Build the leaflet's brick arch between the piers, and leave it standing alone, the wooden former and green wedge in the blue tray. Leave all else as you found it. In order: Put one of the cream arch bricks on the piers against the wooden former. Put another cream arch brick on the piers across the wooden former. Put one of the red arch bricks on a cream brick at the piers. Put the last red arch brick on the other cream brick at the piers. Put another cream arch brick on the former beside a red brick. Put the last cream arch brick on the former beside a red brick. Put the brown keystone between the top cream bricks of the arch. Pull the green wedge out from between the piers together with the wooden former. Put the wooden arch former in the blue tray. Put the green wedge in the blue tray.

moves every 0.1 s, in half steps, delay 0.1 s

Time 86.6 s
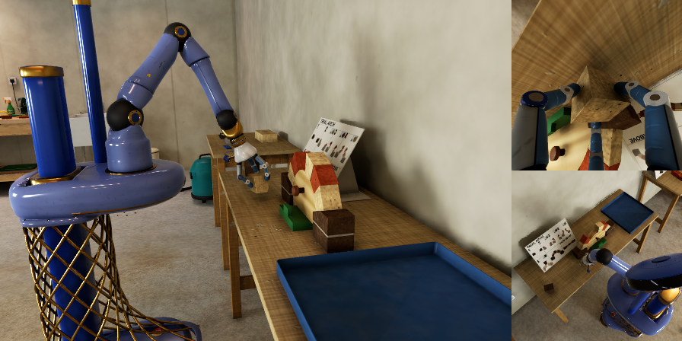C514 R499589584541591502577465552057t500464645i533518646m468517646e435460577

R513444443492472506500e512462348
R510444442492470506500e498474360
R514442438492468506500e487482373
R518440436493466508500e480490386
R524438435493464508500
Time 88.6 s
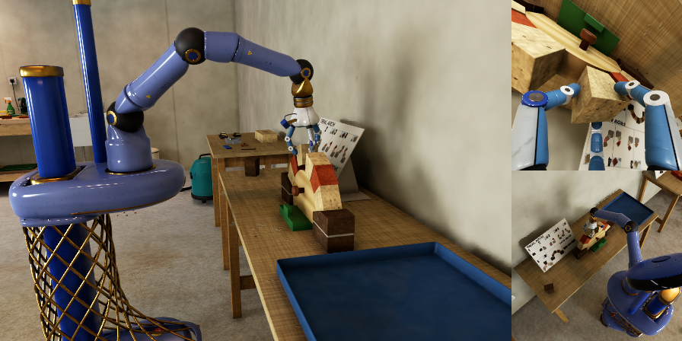C514 R540559547510598514478488597057t500465645i533518646m468518646e457479516

R498498501499500498500
R500498500
hold
hold
hold
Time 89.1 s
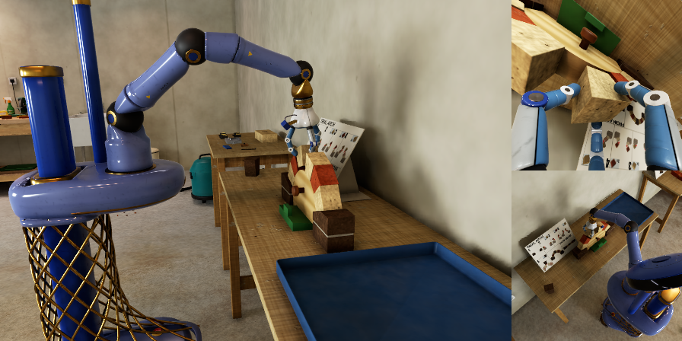C514 R540560547511598514478489597057t500465645i533518646m468518646e457479516

Ri469486487
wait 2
R497500504
R496504505500502500500
R498504505
R498504505500504500500
R498504505
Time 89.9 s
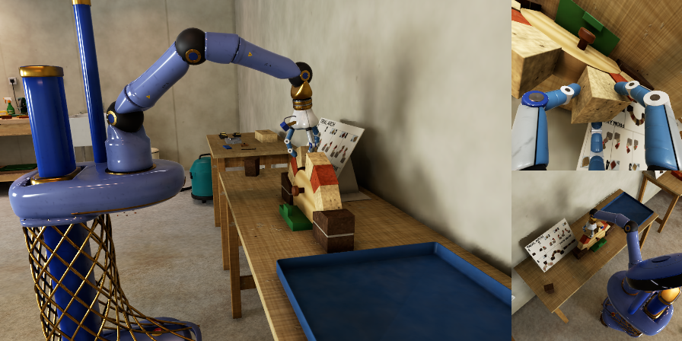C514 R539561548511598514479489597057t500465645i533519646m468518646e457479516

R498504505
R497504504
R497504504
R498504505
R497506506
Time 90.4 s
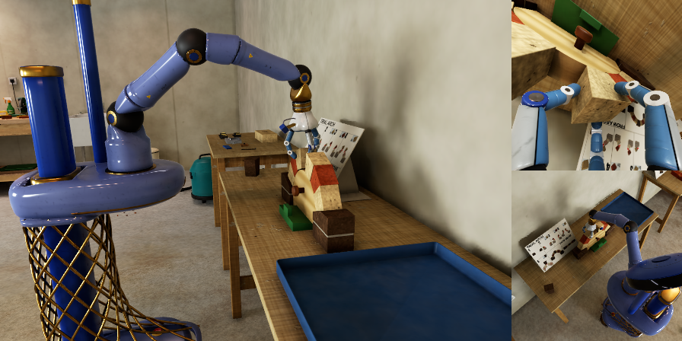C514 R539563549511598514480489597057t500465645i533518646m468518646e458479517

R500496500
hold
hold
hold
R498498501
hold
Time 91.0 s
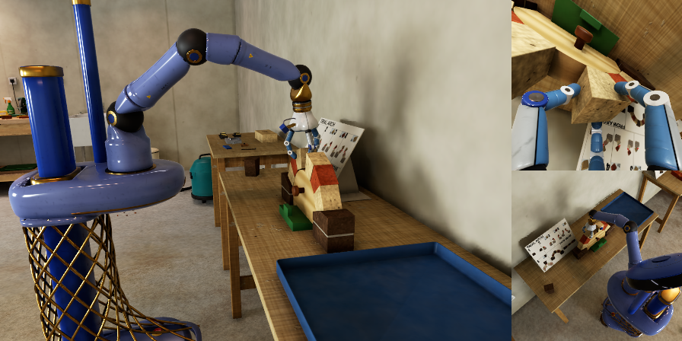C514 R539562549511598513480489597057t500465645i533518646m468518646e458479517

R498500501t500516495i474488490m524490491
Rt500506499i489495498m510496498
Rt500499500i501500500m500500501
Rt500499500i501501500m499501500
Rt500499500i501501500m499501500
Rt500499500i501501500m499501500
Rt500497500i502502500m498502500
Rm497502499
Rm498502499
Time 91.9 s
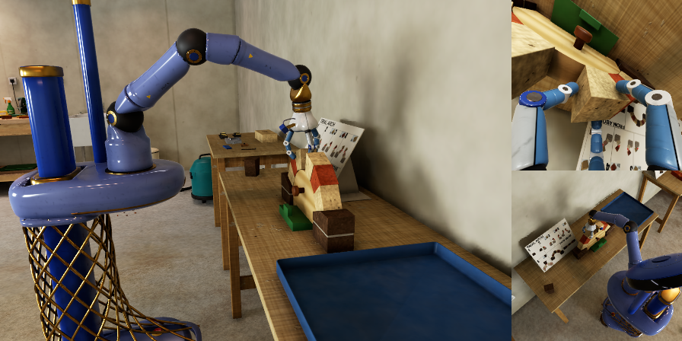C514 R539563549511598514480489597067t500459646i537520647m464521646e458479517

Rt500499500i500501500
Rt500498500i500501500m499501500
hold
Rt500498501m499500501
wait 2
R499492498t500495500i505503500m496503500
R500484496t500492500i507505500m493504500
R500468496
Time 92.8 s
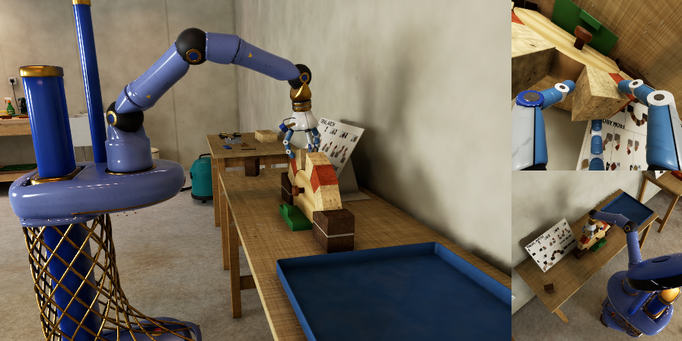C514 R539561549511598514480489597078t500452647i541523647m459524647e457478517

R498454496500502500500
R489440506501508502500i502501500
R481432519503514501500
R469426539503520501500
R460424556503526501500
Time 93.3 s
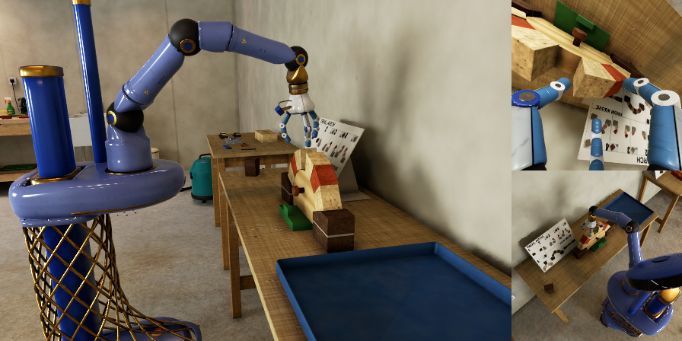C514 R535545553512598514490487599087t500449647i544526647m456526647e451469520

R456430567504528500500
R456442574504528500500
R456464583505530502500
R459488592505530502500
R463508599505530502500e489484538
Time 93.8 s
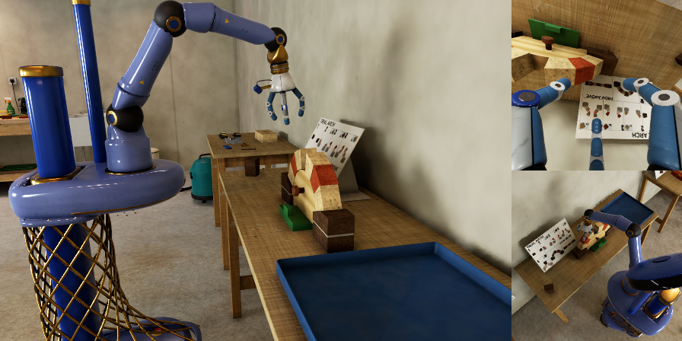C514 R523533574517598514517484597087t500449647i545526647m456526647e440457531

R464520603507530501500
R464524603507528501500
R464524606506528499500
R464524606506530499500
R463524604507530501500
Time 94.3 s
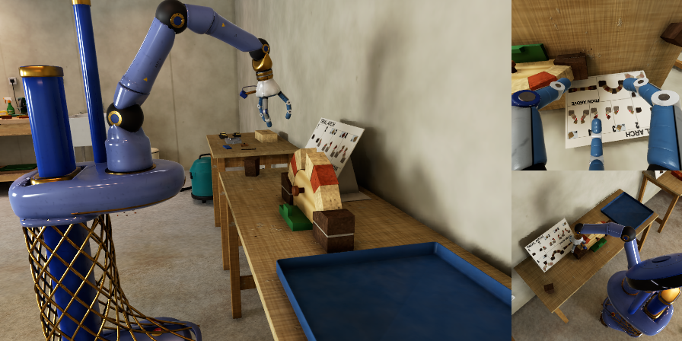C514 R513539602521597514543478588087t500449647i545526647m455526647e440455544

R464524603509528500500
R464524603509528500500
R463524604509530500500
R464524606509530500500
R464524606509530500500
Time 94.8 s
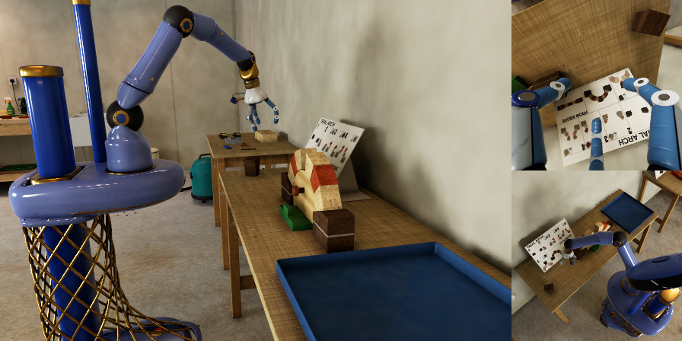C514 R504545630524596515565472571087t500449647i545526647m455526647e441458561

R463526604509528500500e508524566
R464528603508528498500e507528569
R469530603508528498500
R476540599511530499500
R482550594511530499500
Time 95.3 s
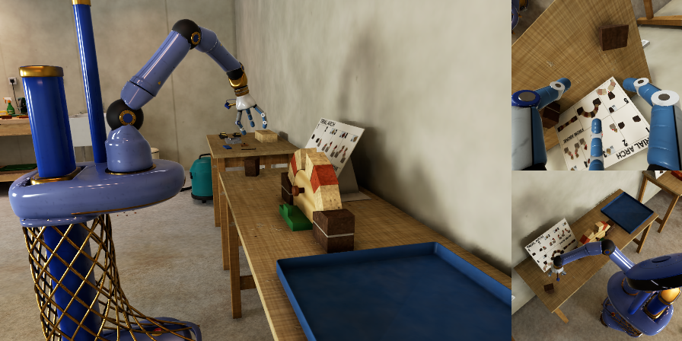C514 R495554658528595515582468548087t500449647i545526647m455526647e443466581

R491560589511528499500
R497568583511528499500
R498566569511526499500
R501558552510522497500
R501540531508514498500
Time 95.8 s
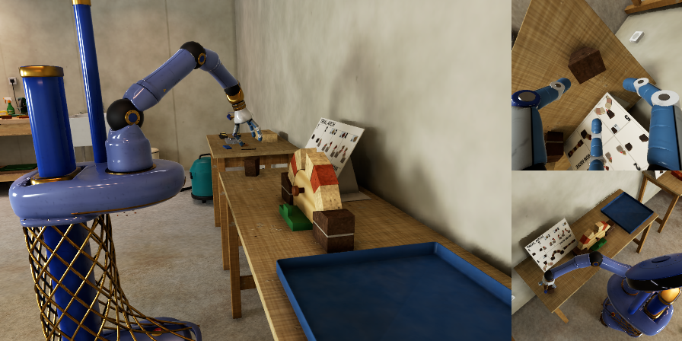C514 R493571679532593515591465524087t500449647i545526647m455526647e443482600

R502526512504508500500
R502512504
hold
hold
hold
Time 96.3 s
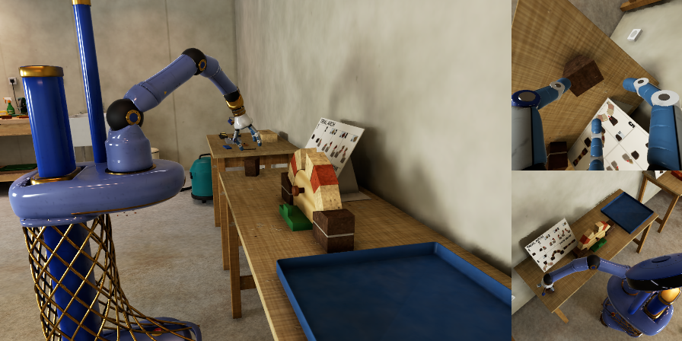C514 R493574681533593516591464520087t500449647i545526647m455526647e443485602

hold
hold
R499508498
R499520498
R499538498501502497500
R500552500
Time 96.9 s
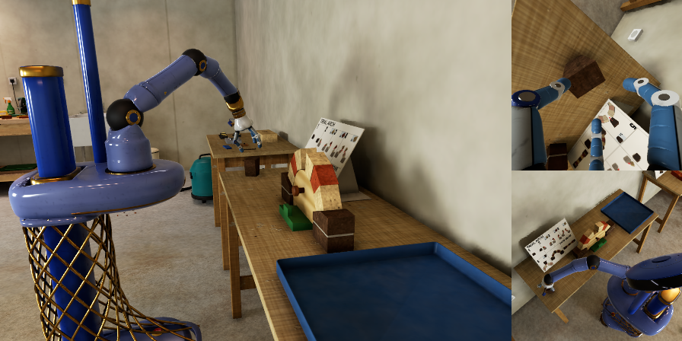C514 R493579681534593516591464520087t500449647i545526647m455526647e443486603

R501560502
R502562504t500503500i498498500m502499500
R500554504t500508500i493496500m507496500e509534513
R501544502t500512500i490494500m510494500e509528509
R503528501t500512500i490494500m510494500
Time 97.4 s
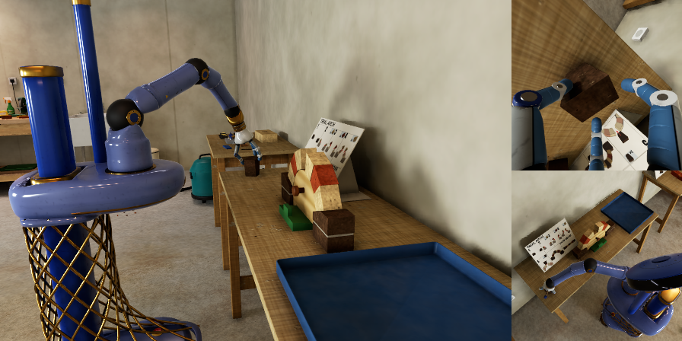C514 R493594681534593516591464519074t500455647i539523647m461522647e444494607

R501514502t500499500i490494500m511494500
R503506501t500502499i497499499m503499499
Rt500512497i489494496m513492496
Rt500523494i479488492m522486491
Rt500526492i474485489m526483488
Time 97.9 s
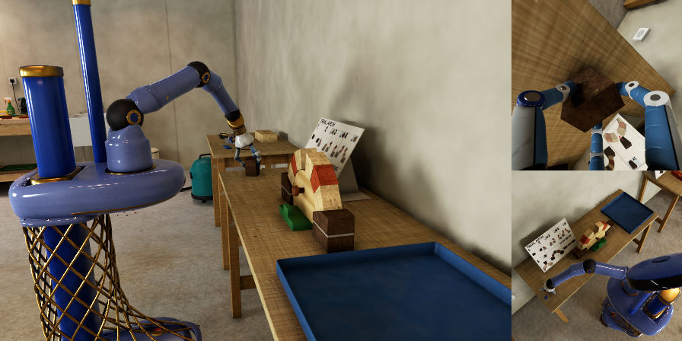C514 R493596682534593516591464519061t500459646i532519646m468520646e445496608

hold
Ri477485490m525482488
hold
hold
R501492497
R501482497
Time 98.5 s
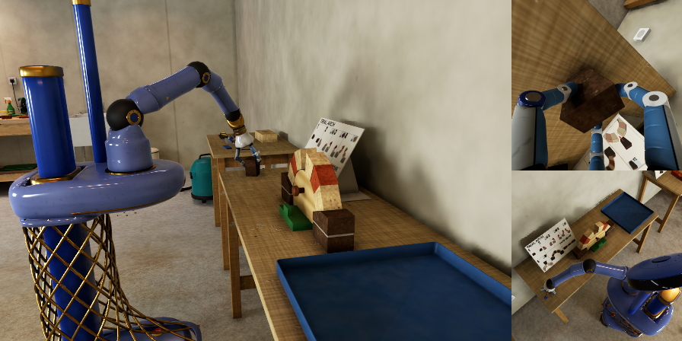C514 R493595682533593516591464519058t500460646i530517645m468519646e445496607

R503468489
R506456477i480490492m526482488
R514446454500496500500
R521446434498492501500
R528450417498492501500i479491492m525481488
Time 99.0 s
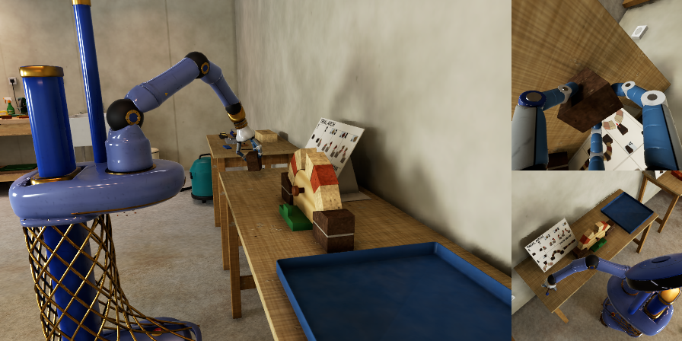C514 R497585672533593517590463522057t500461646i529514645m468519646e446484599

R531454406498492501500
R533454401500492500500
R533454401498490501500e516452415
R532452399498490501500
R534452398499490503500m525480488
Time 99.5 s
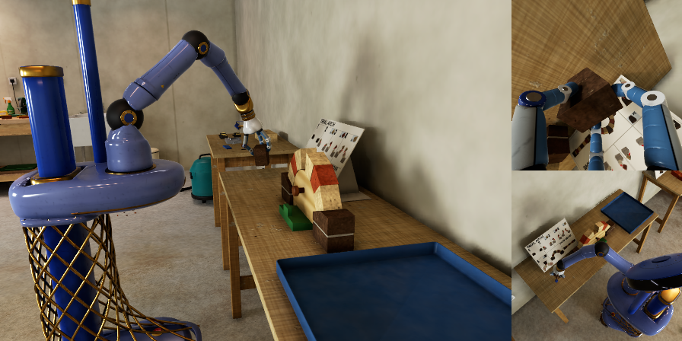C514 R506573647532593520588463530057t500461646i528515645m467518646e449470578

R531450397499492503500
R529450398498492501500
R529450401498490501500i481492493
R530450400498490501500
R529450398500490500500
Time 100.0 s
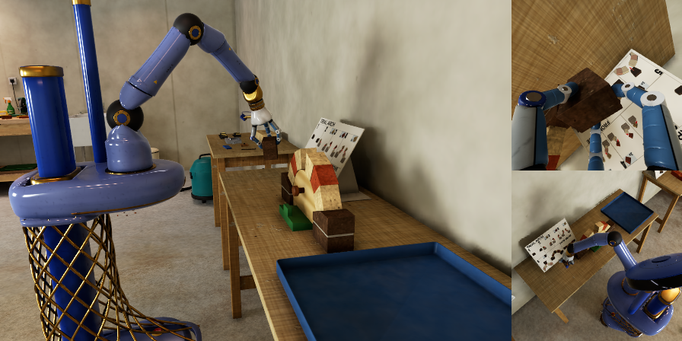C514 R514561620530593522586464537057t500461646i528515645m466517646e447461555

R529450398500490500500
R529448403500490500500e487492425
R530450404499490503500
R531450402501490502500i482491493m527480487
R530450400500490500500
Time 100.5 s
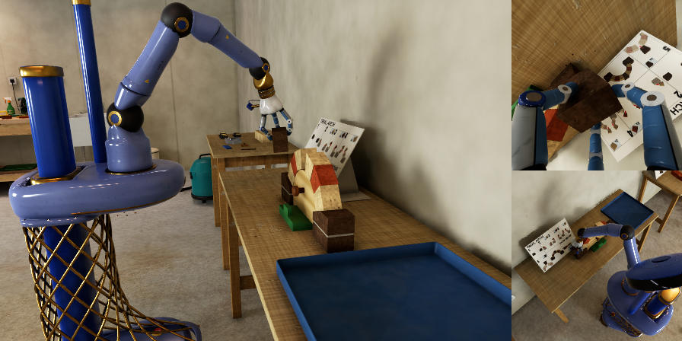C514 R522548593527593524582464545057t500461646i528515645m466517646e443458536

R529450398500492500500
R530450400500492500500
R530450400500490500500
R530450400500490500500i483492493
R530450400500490500500e501518452
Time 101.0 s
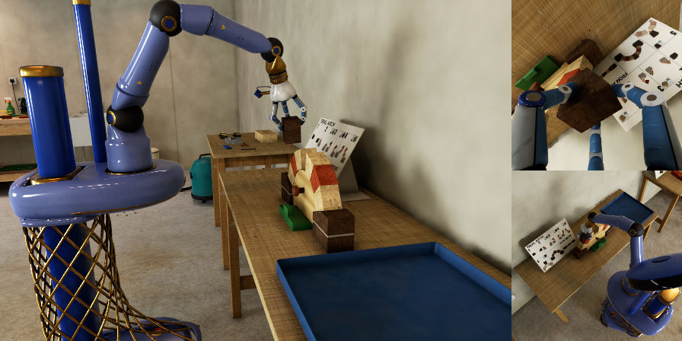C514 R530535566525593527578464552057t500461646i528515645m466517646e439459522

R530452400499490498500e505522454
R529458403499492498500t499524492i484492494m528480486
R528468408500492500500
R523494424502492499500
R521522441502492499500
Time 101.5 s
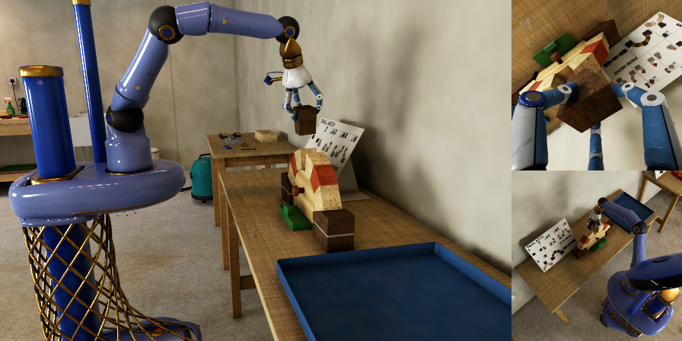C514 R537527542523593529573463558057t500461646i528515645m466517646e442466512

R514544463499494498500
R509558479499496498500
R502556490t499524492i485492495
R498544496
R500526500
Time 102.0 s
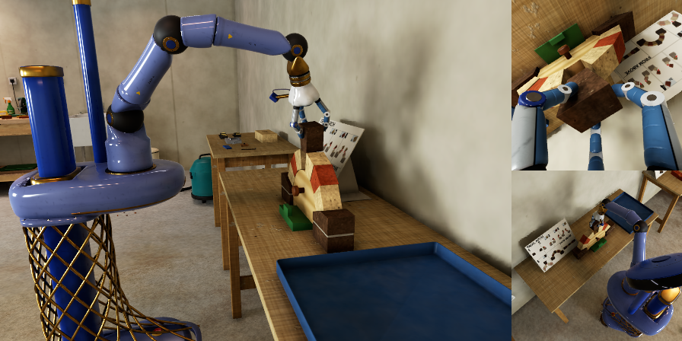C514 R540541536523593531571463560057t500461646i528515645m466517646e446472507

R498512501t499524492i485493495m528479485
R497504499
hold
Rt499524492m527479486
R500496500
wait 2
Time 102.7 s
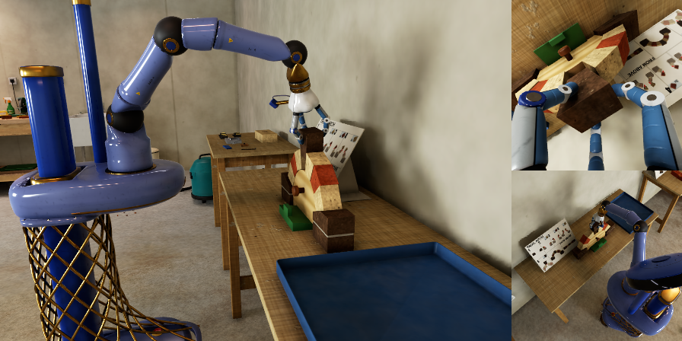C514 R540543536523593530571463560057t500461646i528515645m466517646e446473507

hold
R500500500498500501500t499524492i486494495
R501504502496500502500
R502506504495502503500
R500506504496502505500
R501506502496502505500
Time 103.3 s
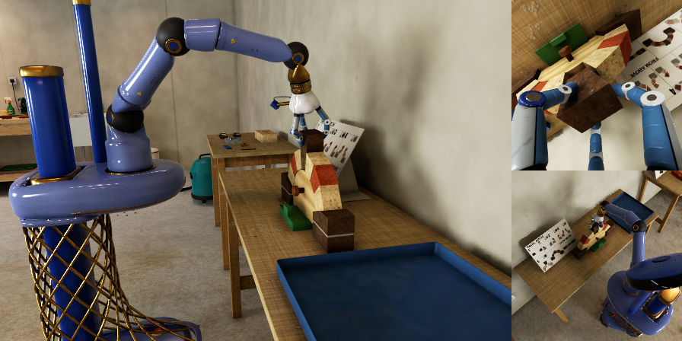C514 R540545536521594528572466561057t500461646i528515645m466517646e448473509

R501508502t499525492i487494496
R502508504496500502500
R499506503495500503500
R498506501
R500506500498502501500
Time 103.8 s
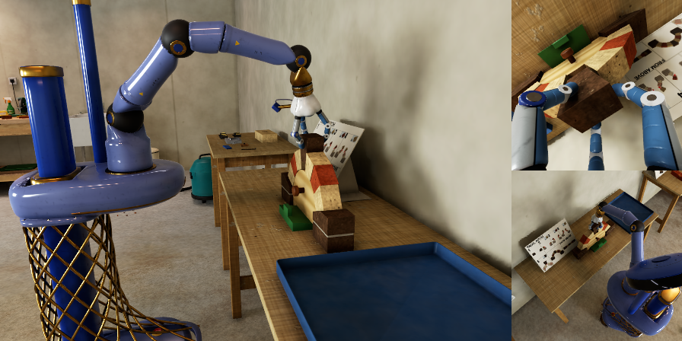C514 R541548537518595524573470561057t500461646i529515645m466518646e450474510

R500506500
R500508500
R498508501
R497508499
R497506499t499525492m526478486
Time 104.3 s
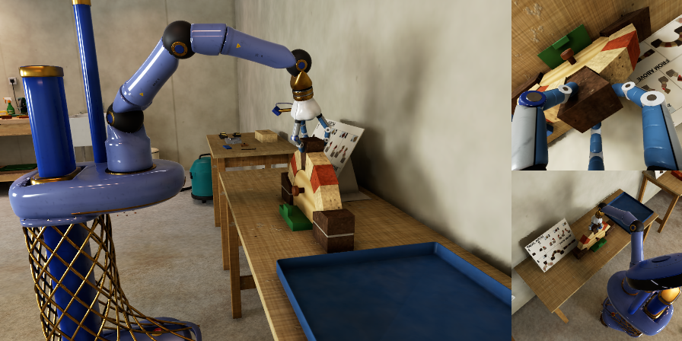C514 R541551537518595524574471561057t500461646i529515645m466518646e450475510

R500506500
R500506500
R500508500e502508492
R497508499
R497508499
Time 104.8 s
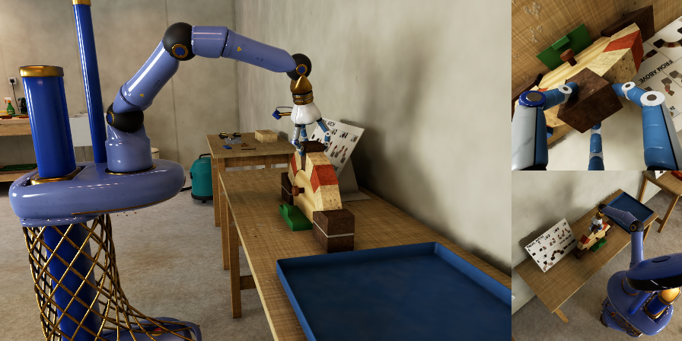C514 R541554537518595524574470561057t500461646i529516645m466518646e451476509

R498508501t499523492i487495496m524478487
R500496500
hold
Rt499523492i488493496m527477486
hold
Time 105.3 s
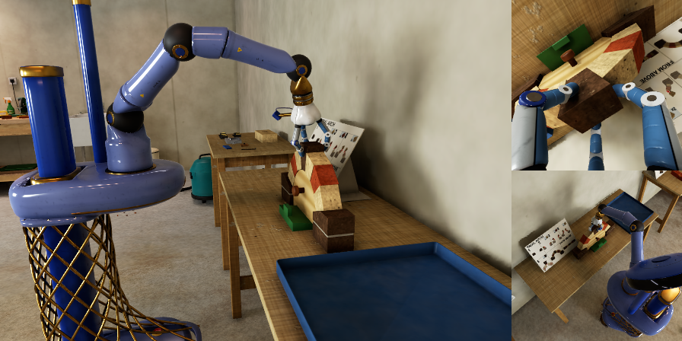C514 R541554537518595524574471561057t500462646i528516646m466518646e451476509

hold
Rt499522493
hold
R500500500
R500504500
R500506500
R500498500
R500496500t499522493i488494496m525476486
Rt499523493m526476486
hold
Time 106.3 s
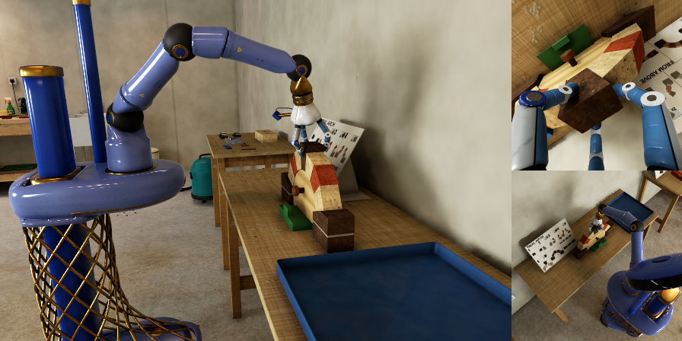C514 R541554537518595524574471561057t500462646i528516646m466518646e451476509

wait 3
R500500500
R500504500502500499500
R500508500
R502510499t499522493m525476486
R500496500
hold
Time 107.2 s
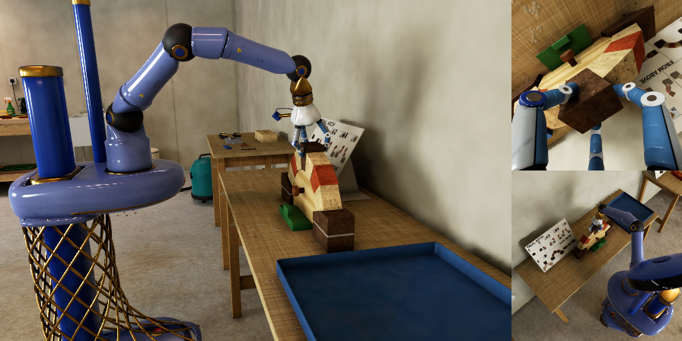C514 R541554537518595524574471561057t500462646i528516646m466518646e451476509

Rt499523492
Rt499522493
Rt499523493
Rt499522493
R500500500t499512497i493497498m516488494
Rt500501500i499500500m502499500
Rt500499500i501500500m499500500
Rt500499500i501501500m499500500
Rt500498500i502501500m499500500
Rt500498500i502501500m498500500
Rt500496500i503502500m497501500
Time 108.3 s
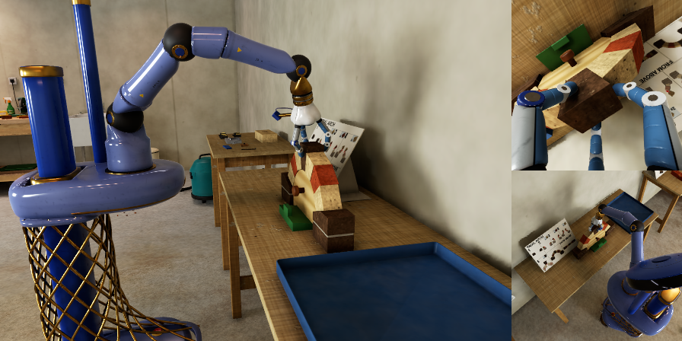C514 R541554537518595525574470561065t500457646i532518646m462520646e451476509

Rm497501500
Rt500498500i504502500
R500500500t500500501i505503500m500501500
Ri505503500m501501500
hold
Ri502501501
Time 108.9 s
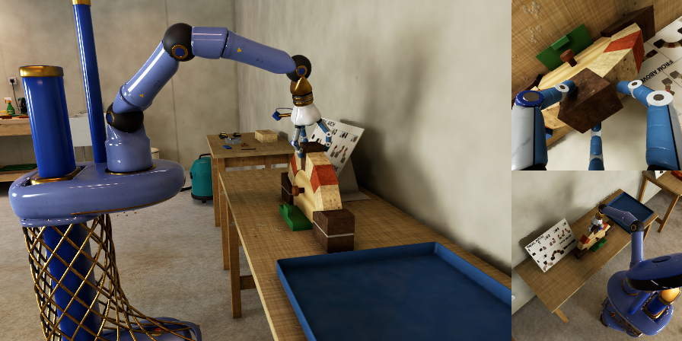C514 R541554537518595525574470561072t500456647i538522646m462521646e451476509

Rm500501501
hold
R500498500t500496500i503502500m497502500
R500492500m497502500
R500480500
R498468501
R496462509
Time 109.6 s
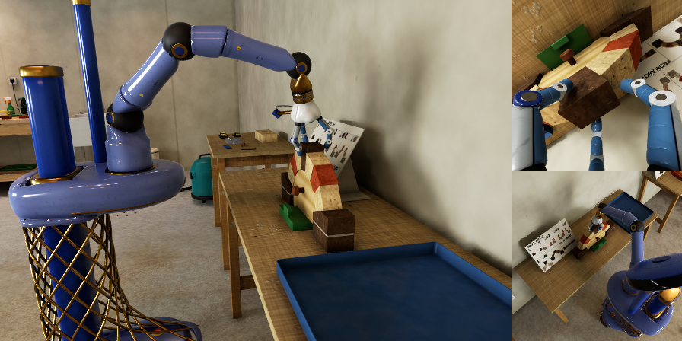C514 R541550537518595525574470561079t500452647i541524647m459524647e450475509

R490464524500504500500
R481472544500506500500
R473484564499508498500
R466498580498510496500
R460508590500512496500
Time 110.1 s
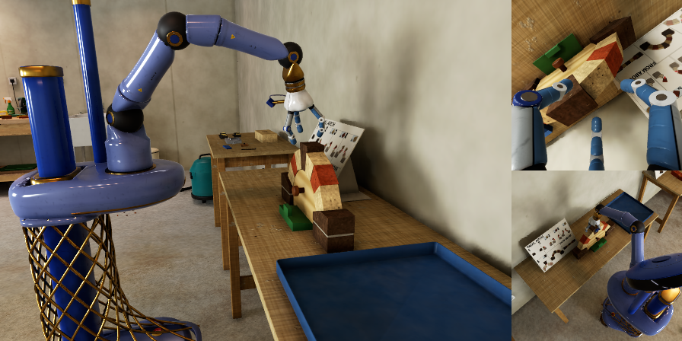C514 R535545550522595523577469556080t500452647i541524647m458524647e445466516

R458514595501512497500
R460518594501512497500e485472544
R461522593500512496500e489476547
R461524596500512496500e491478555
R459526597500512496500e494482560
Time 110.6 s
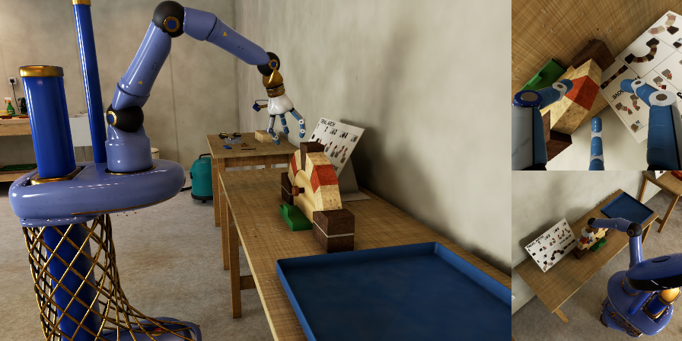C514 R524550576528594520581466547080t500452647i541524647m458524647e441458530

R460524594500512496500e495484562
R461522593500514496500e496488564
R461522593500514496500e497492567
R461522589500512496500
R468516576501510497500
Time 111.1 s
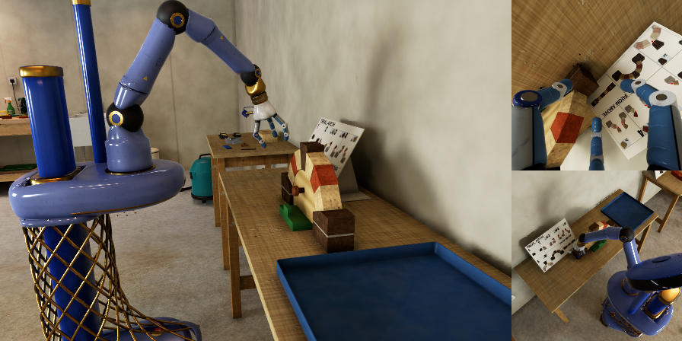C514 R514557601534593516585463537080t500452647i541524647m458524647e439455547

R476510556501506497500
R485508535501504497500
R492504518
R495502507500502500500
R498500501
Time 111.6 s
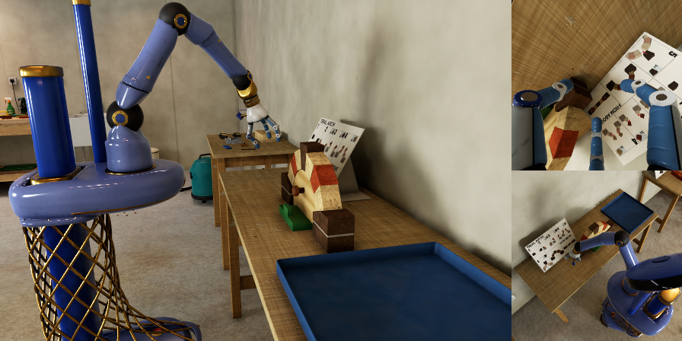C514 R510559610536592515586461533080t500452647i541524647m458524647e439455554

hold
hold
B500499500
B499495500
B498489500
B497484500
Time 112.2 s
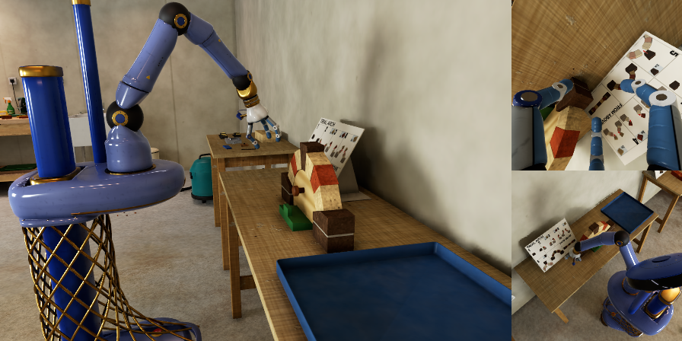C514 R510559608536592515586461533080t500452647i541524647m458524647e439455552

B496478500
B495472500
B494467500
B493462499
B492458500
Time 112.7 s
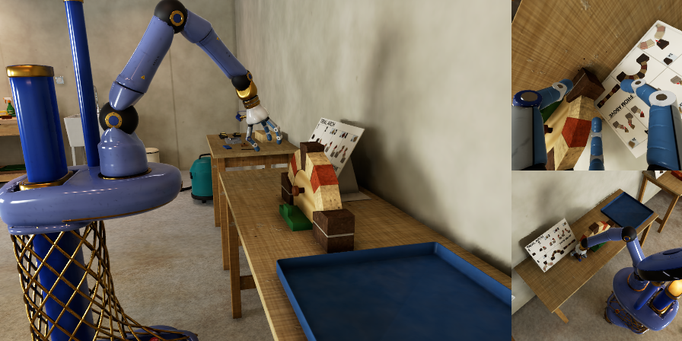C514 R510559592536592515586461533080t500452647i541524647m458524647e439455536

B491454500
B491451500
B491448500
B490446499
B490445499
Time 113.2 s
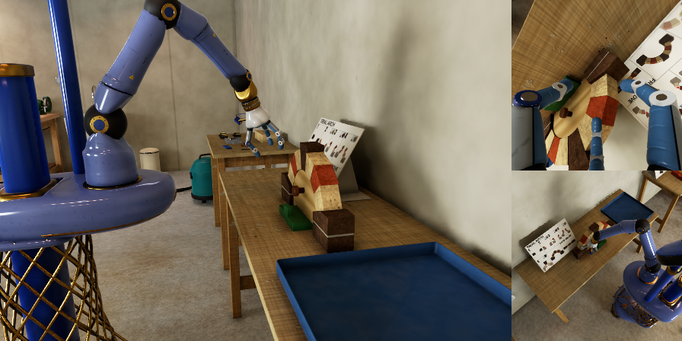C514 R510559564536592515586461533080t500452647i541524647m458524647e439455509

B490445500
B489444500
B489445500
B490446500
B491448500
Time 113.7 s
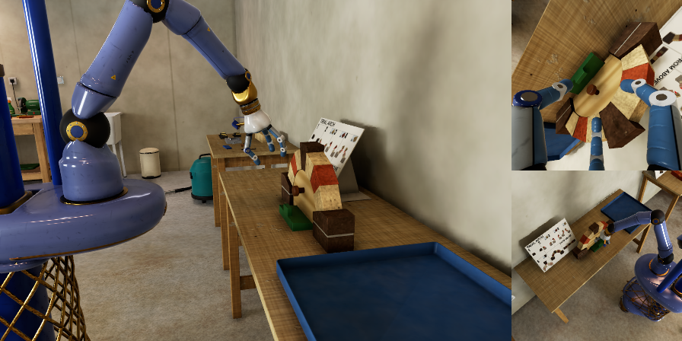C514 R509559534536592515586461533080t500452647i541524647m458524647e438455478

B491451500
B491454499
B492457499
B493462500
B494467500
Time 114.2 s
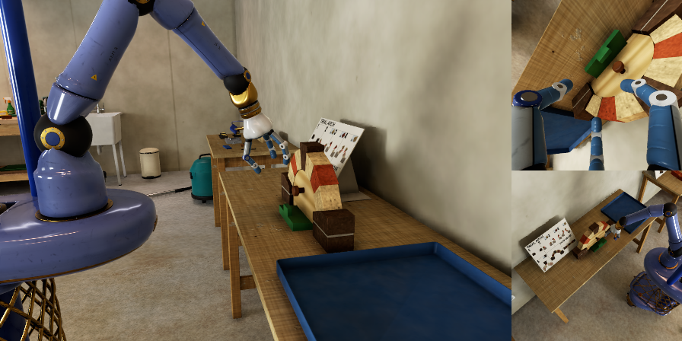C514 R510559509536592515586461533080t500452647i541524647m458524647e438455454

B495472500
B496477500
B497483500
B498489500
B499495500
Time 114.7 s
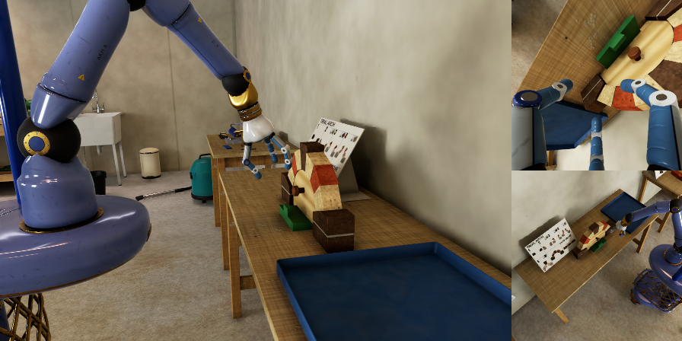C514 R510559498536592515586461533080t500452647i541524647m458524647e438455442

hold
hold
hold
hold
R502506508t500505500i496498500m504498500
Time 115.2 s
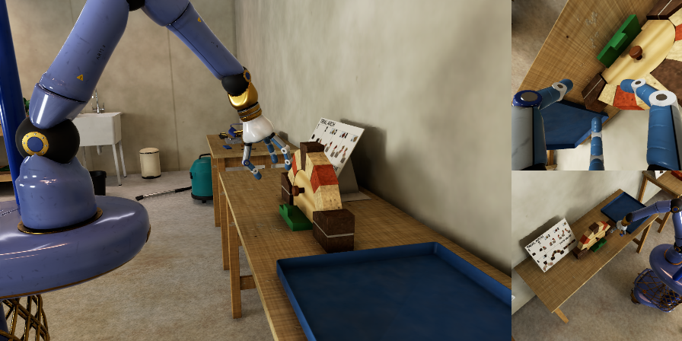C514 R510559498536592515586461533080t500452647i541524647m458524647e438455442

R503516519499502498500t500510500i491495500m509495500
R510532536501506497500t500512500i490494500m510494500
R512546552500510496500t500512500i490494500m511494500
R515562567500512496500t500504499i496497499m505497499
R517572579501512493500t500512496i486492495m514492495
